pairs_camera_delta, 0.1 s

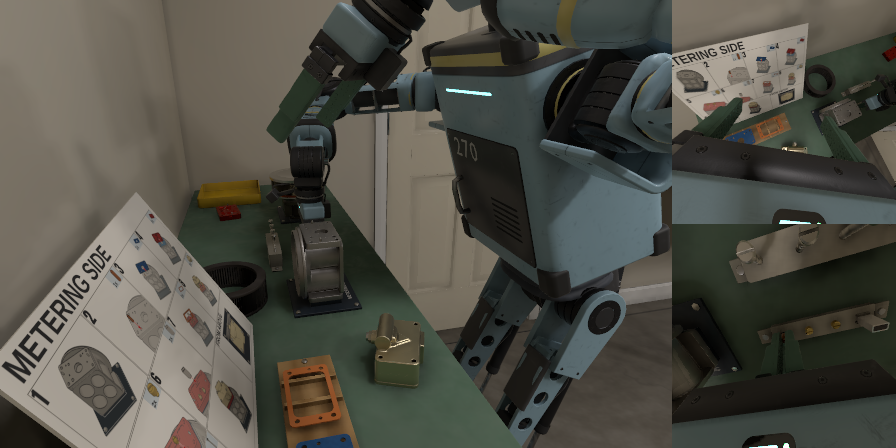R -55 58 1014, 3 94 35, -19 -34 92, 5. L -31 -114 468, -59 65 49, 36 -33 87, 110. Base. Camera 1276, -3 -94 -35

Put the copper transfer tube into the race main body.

R: position x=+2 y=-27 z=-16 grip=-5 | L: position x=+0 y=+0 z=+0
